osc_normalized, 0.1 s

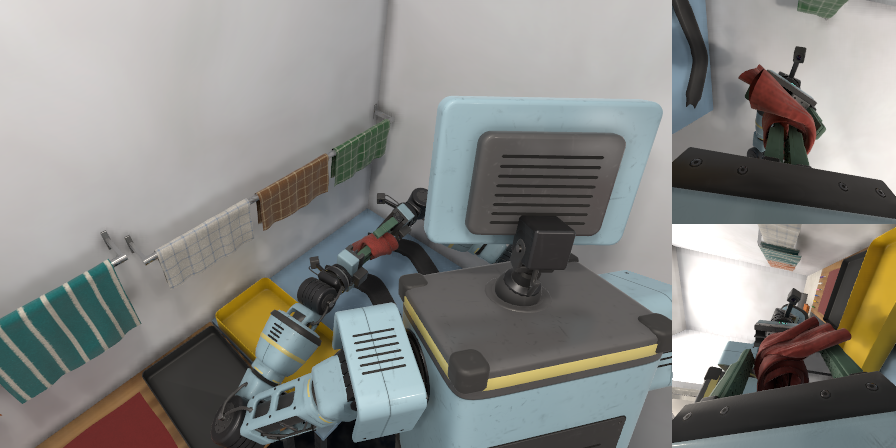R 447 125 308, -55 84 -1, 35 22 -91, 84. L 424 127 306, 59 -81 -1, -6 -5 100, 4. Base. Camera -265 391 1099, 70 -17 -70, -21 -98 2

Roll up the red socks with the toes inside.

[-0.032, -0.020, 0.001, 0.000, 0.000, 0.000, -0.52, 0.000, 0.000, 0.000, 0.000, 0.000, 0.000, 0.93, 0.000, 0.000, 0.000]
